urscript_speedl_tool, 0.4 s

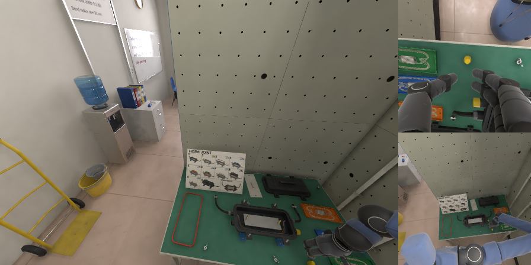R 553 824 191, 6 100 7, -99 5 12, 30, tips 0 -27 177, 15 25 178, -15 26 178. Base. Camera 926, 0 57 82, 100 1 0

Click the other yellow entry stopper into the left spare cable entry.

speedl(in_tool([0.050, -0.005, 0.013, 0.06, 0.03, 0.83]), a=5)
rq_move(204)
set_thumb([0.000, 0.000, 0.000])
set_index([0.000, 0.000, 0.000])
set_middle([0.000, 0.000, 0.000])
set_base([0.000, 0.000, 0.000])
